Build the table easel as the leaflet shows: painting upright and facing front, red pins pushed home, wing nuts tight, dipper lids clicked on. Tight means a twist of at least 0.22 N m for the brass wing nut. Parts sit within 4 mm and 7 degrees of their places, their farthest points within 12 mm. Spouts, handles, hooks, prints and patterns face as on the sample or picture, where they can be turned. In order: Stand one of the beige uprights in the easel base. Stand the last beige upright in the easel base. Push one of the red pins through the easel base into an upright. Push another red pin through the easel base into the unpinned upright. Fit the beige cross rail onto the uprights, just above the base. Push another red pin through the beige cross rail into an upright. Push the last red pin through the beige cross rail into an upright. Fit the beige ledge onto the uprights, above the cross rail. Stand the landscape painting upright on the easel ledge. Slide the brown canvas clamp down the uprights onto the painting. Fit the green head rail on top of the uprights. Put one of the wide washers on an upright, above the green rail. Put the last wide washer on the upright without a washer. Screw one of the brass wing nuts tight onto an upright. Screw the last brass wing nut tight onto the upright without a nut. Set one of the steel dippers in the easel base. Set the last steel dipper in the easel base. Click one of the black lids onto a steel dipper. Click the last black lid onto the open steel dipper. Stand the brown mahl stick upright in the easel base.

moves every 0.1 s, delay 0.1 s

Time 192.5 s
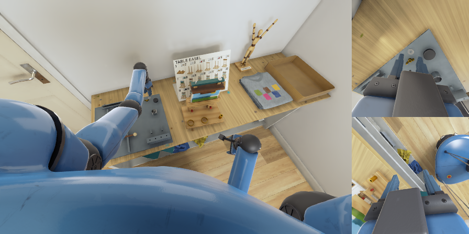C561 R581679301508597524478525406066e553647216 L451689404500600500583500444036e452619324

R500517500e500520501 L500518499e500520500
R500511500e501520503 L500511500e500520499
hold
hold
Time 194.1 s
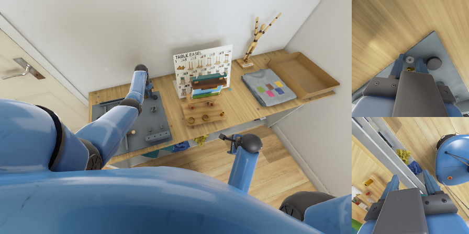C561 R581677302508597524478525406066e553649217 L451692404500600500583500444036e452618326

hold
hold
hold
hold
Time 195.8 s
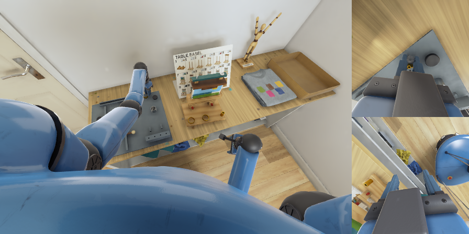C561 R581677301508597524478525406066e554648216 L451688404500600500583500444019e453620324

R500487500e500485499 L500487500e500484501
R500483499e500480499 L500482500e500480501
R500479499e500480500 L500478499e500480500
R500474500e501480502 L500474499e500480499
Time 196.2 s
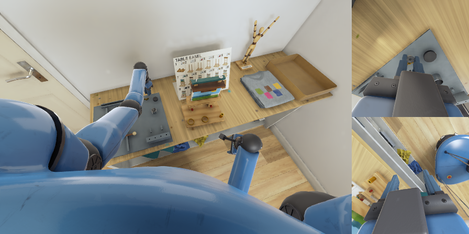C561 R581677301508597524478525406066e554650216 L451688404500600500583500444019e453621325

R500475500e501480502 L500475500e500480500
R500478500e500480500 L500479500e500479500
R500480500e500479500 L500480500e500479500
R500480500e500479500 L500479500e500479500
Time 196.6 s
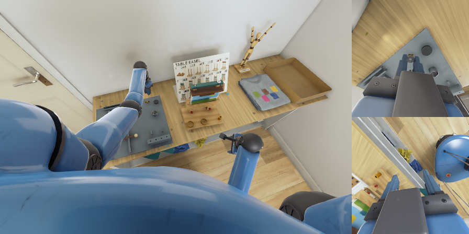C561 R581675301508597524478525406066e554650217 L451687404500600500583500444019e453621324

R500479500e500480500 L500479500e500479500
R500478500e500480500 L500479499e500480500
R500480500e500479499 L500480499e500479500
R500480499e500479499 L500480500e500479500
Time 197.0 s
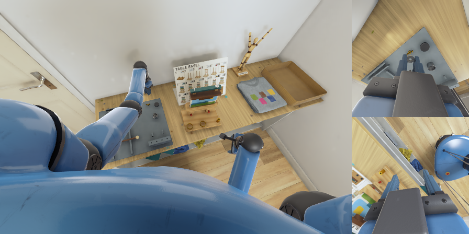C561 R581675301508597524478525406066e554650217 L451687404500600500583500444019e453621324

R500479499e500480500 L500479500e500479501
R500479500e500480500 L500479500e500480500
R500480500e500480500 L500479500e500480500
R500480500e500480500 L500480500e500480500
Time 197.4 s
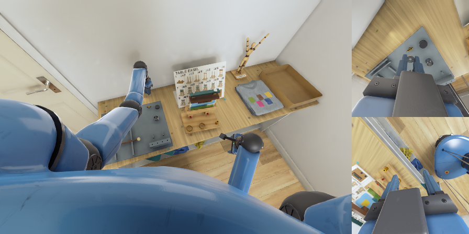C561 R581675301508597524478525406066e554650217 L451687404500600500583500444019e453621324

R500481500e500480499 L500481500e500480500
R500481500e500480499 L500481500e500480500
R500480500e500480500 L500480499e500480500
R500479500e500479500 L500479499e500479500
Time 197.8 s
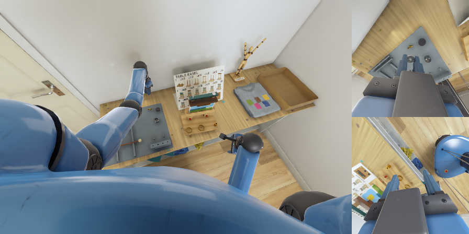C561 R581676301508597524478525406066e554649217 L451687404500600500583500444019e453620324

R500481500e500479499 L500480500e500478500
R500485499e499479497 L500484500e500478501
R500490499e499485497 L500490500e500484501
R500495500e500493499 L500495500e500493500
